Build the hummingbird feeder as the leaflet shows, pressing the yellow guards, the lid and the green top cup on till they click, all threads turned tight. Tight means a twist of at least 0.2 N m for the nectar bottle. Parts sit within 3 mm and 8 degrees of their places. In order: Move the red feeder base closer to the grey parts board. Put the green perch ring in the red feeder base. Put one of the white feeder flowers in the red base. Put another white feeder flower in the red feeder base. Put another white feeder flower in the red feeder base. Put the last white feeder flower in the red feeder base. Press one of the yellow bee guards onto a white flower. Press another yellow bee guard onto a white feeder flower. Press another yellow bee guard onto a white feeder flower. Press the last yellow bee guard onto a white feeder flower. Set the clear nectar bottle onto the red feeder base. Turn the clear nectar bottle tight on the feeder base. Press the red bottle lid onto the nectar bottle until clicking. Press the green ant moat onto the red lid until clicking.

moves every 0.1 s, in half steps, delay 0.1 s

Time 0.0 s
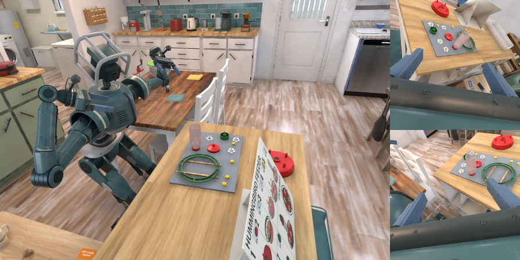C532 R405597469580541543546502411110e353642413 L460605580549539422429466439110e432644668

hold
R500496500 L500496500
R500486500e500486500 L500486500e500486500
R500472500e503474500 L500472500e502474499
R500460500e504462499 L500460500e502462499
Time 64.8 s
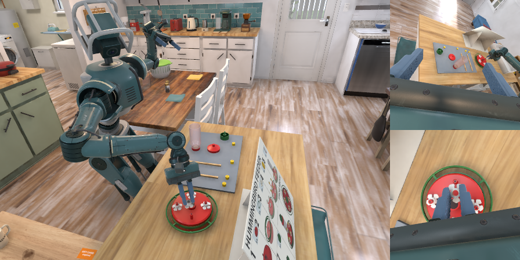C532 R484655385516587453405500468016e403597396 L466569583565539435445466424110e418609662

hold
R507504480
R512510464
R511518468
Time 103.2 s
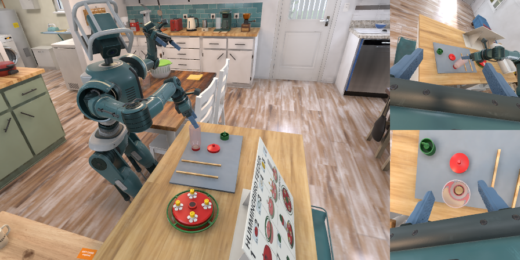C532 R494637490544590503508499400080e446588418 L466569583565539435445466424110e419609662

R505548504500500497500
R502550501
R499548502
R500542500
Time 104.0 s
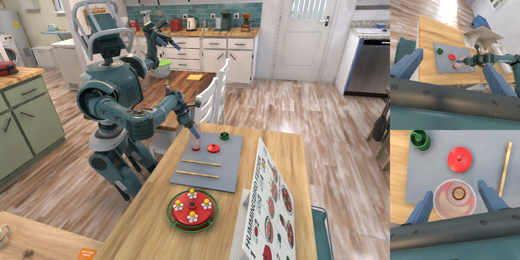C532 R495652491546589502508498400080e447595418 L466569583565539435445466424110e419609662

R500500500500500500460
R500500500500500500460
R500500500500500500460
R500500500500500500460
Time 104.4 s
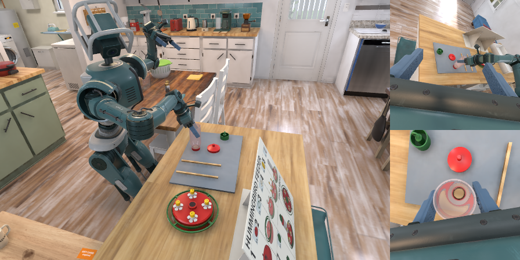C532 R495652491546589502508498400057e447595418 L466569583565539435445466424110e419609662

R500500500500500500490
R500500500500500500490
R500500500500500500490
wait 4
R500472500
R499446492500502500500e490466493
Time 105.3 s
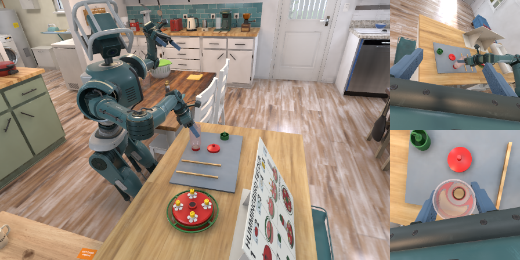C532 R495650491546589502508498400057e447594418 L466569583565539435445466424110e419609662

R493444460500510500500
R487460425500518500500
R482476401500524500500
R481486393500526500500
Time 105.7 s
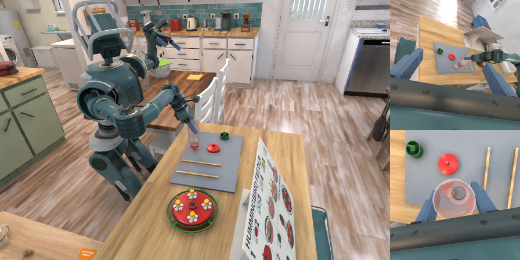C532 R493641477546589498497499400057e437590410 L466569583565539435445466424110e418609662

R481492390500528500500
R481492390500528500500
R480492391498528499500e415506463
R481492393498526499500e416506468
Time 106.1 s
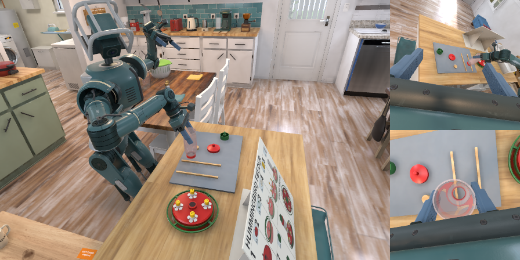C532 R488639454545589488477499403057e418592400 L466569583565539435445466424110e419609662

R481492393500526500500e420508477 Le496500502
R481492393500528500500
R481492393500528500500
R480490391498526499500
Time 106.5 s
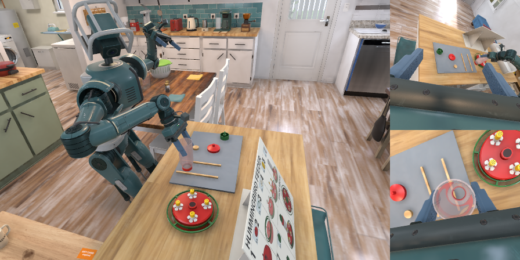C532 R484637430542589480458499409057e401595396 L466569583565539435445466424110e418608662

R480492391498526499500
R481492393500528500500
R484492399500526500500
R483492414500522500500
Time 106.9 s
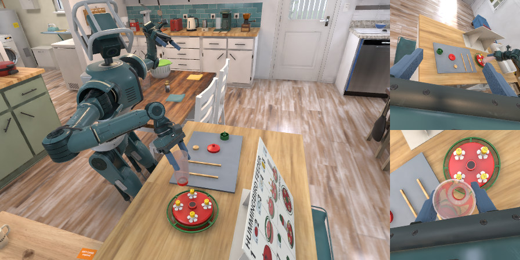C532 R479635408537589473441500419057e390597395 L466569583565539435445466424110e418608662

R490494447
hold
R500500500497502500500
hold
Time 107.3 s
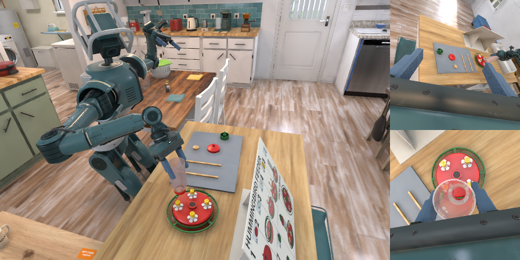C532 R478635401536589470437499423057e387597395 L466569583565539435445466424110e418608662

R499500502500500500500
R503500500
R517504488
R531510476
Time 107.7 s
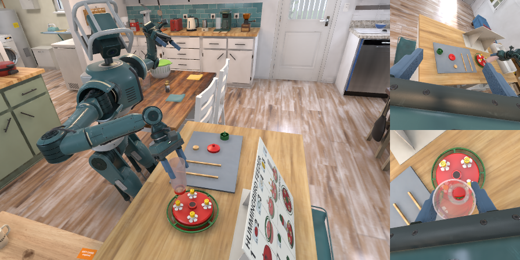C532 R479635400536589470437499423057e388597395 L465569583565539435445466424110e418608662

R539514469500500503500
R539512469
R536512472
R531514476
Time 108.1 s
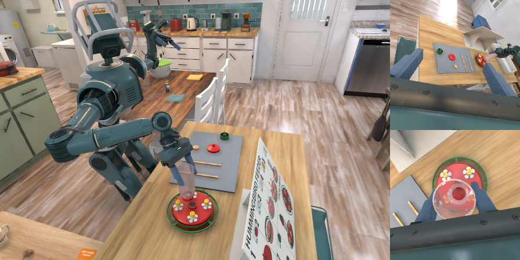C532 R487638394534589470437499423057e395596395 L466569583565539435445466424110e418608662

R518518483
R508520493
R500522500500500500500
R499520502
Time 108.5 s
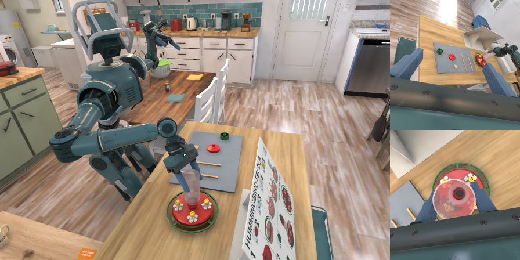C532 R489642392534589470437498423057e396597395 L466569583565539435445466424110e418608662

hold
R500504500
R500500500
hold
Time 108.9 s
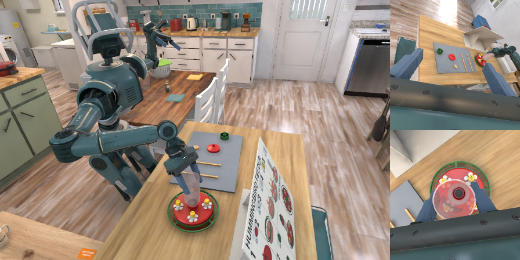C532 R489644392535589471437499422057e396597395 L466569583565539435445466424110e418608662

R500500500500500500521
hold
hold
hold
R500500500500498503500
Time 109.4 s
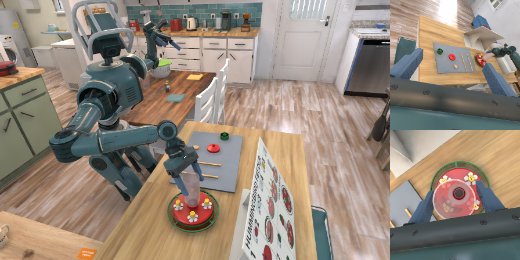C532 R489644392535589471437499422078e396597395 L466569583565539435445466424110e418608662

R500502503502482507500
R501502506507464513500
R498504506508450519500
R497504508509442522500
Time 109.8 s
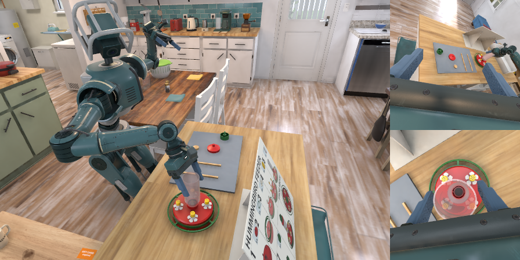C532 R489644392533592480452498413078e397597395 L466569583565539435445466424110e418608662

R495502506508434526500e524490501 Le499500502
R495500504505428529500
R495496504501422531500
R493496502497418533500
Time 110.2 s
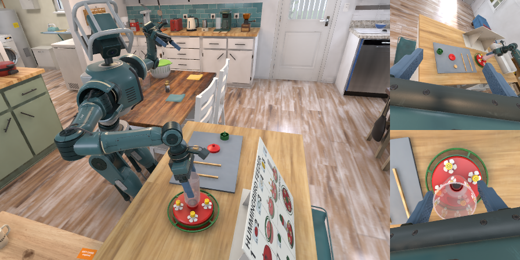C532 R488645394519598498499498400078e404595396 L466569583565539435445466424110e418608662

R494494501493414530500
R496494499490412523500
R497496498493412512500
R498500499499410504500
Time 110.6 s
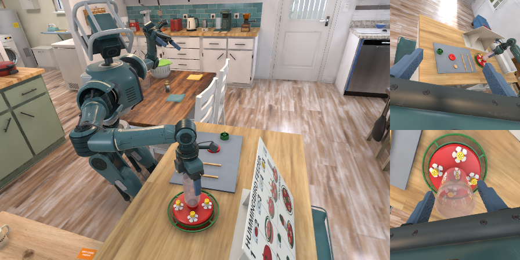C532 R487643394500600499559499420078e412594398 L466569583565539435445466424110e418608662

R498502499500410500500e500494500
R500500500500412500500
R500498500500414500500
R500500500500416503500
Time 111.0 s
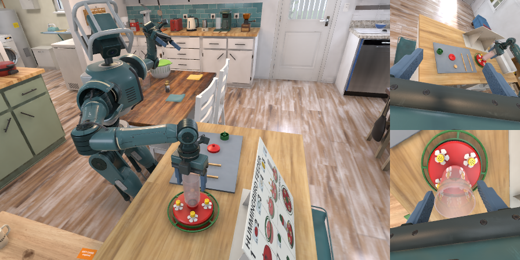C532 R487643394500600499596500472078e412593398 L466569583565539435445466424110e418608662

R500500500500420503500
R502500501500424500500
R500500500501430498500
R500500500500436500500
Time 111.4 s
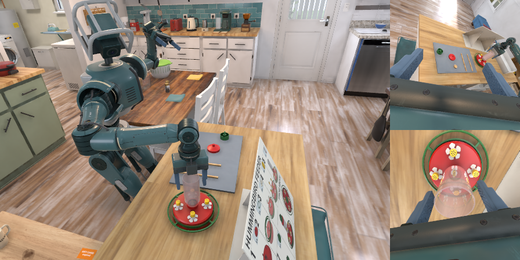C532 R487643394500600499596501529078e412593398 L466569583565539435445466424110e418608662

R500500500500444500500
R500500500500454500500
R500500500502474501500
R500500500
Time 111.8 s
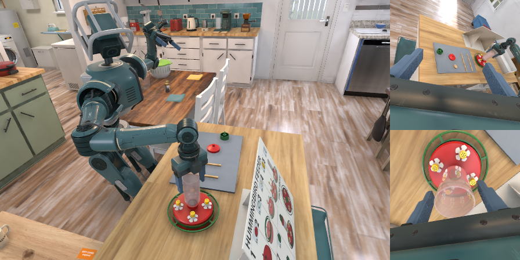C532 R487643394500600499578501563078e412594398 L466569583565539435445466424110e418608662

R500500500500498500500
hold
hold
R501500498
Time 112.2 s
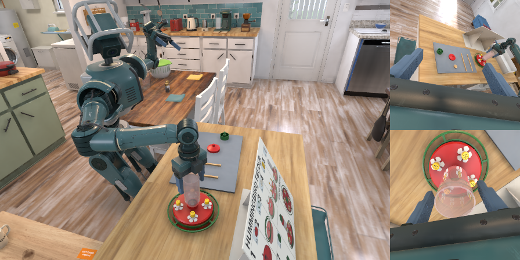C532 R487643394499600499577501564078e412594398 L466569583565539435445466424110e418608662

R501500498500502500460
R501500498500500500460
R500500500500500500460
R500500500500500500460
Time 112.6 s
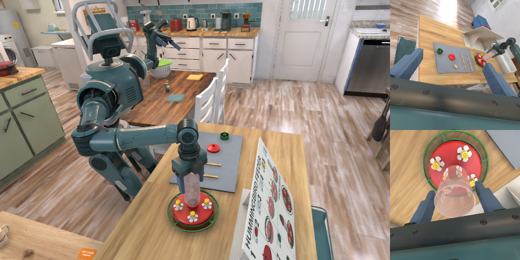C532 R487643394499600499577501564061e412594398 L466569583565539435445466424110e418608662

R500500500500500500460
R500500500500500500490
R500500500500500500490
R500500500500500500490
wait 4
R500504500500516500500
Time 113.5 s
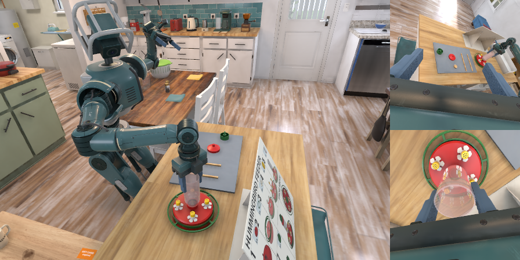C532 R487643394500600499577501564056e412594398 L466569583565539435445466424110e418608662

R500508500500538500500
R500510500500568500500e497496500
R500510500498592499500e500492500
R500510500498604499500e496498499
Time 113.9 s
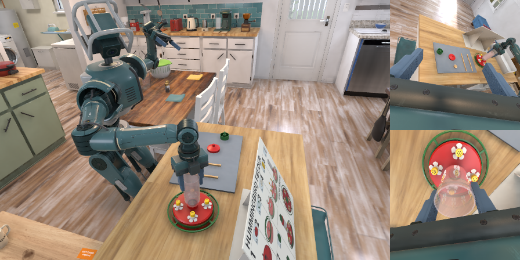C532 R487643394499600499597501524056e412593398 L465569584566539435445466424110e418608662

R500510500498606499500
R500510500498606499500
R501510498498606499500
R503510500498608499500
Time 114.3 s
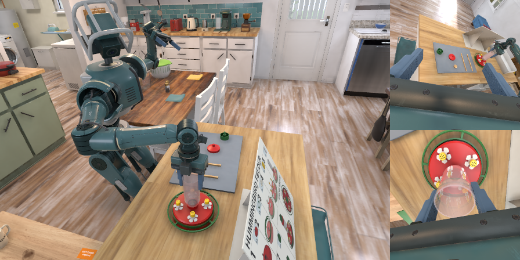C532 R487644394499600500586501450056e412593398 L465569584565539435445466424110e418608662

R503510500496608499500
R501510498496608499500
R501510498496608499500
R500510497496608499500e500496500
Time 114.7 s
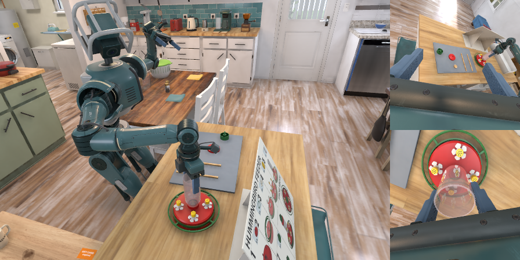C532 R487644394499600500526500403056e413594398 L465569584566539435445466424110e418608662

R500510497496608499500e500494500
R500510497494608501500
R501510496496608502500
R501510496496608502500
